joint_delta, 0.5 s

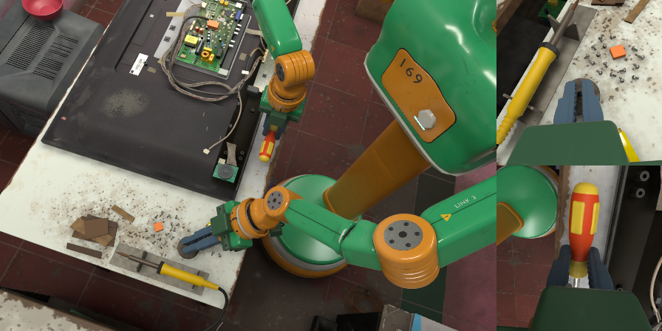R joints 67 52 -101 132 60 -79 38, 246 -146 39, -1 1 -100, 73 -69 -1, 17. L joints 77 4 -126 71 -154 43 -81, 510 1 29, 69 -17 -71, -29 -96 -6, 6. Torso joints 803. Camera 546 141 771, -27 -30 -92, -88 45 11

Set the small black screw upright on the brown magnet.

R500500500499501501499483 L493498499490496495501501
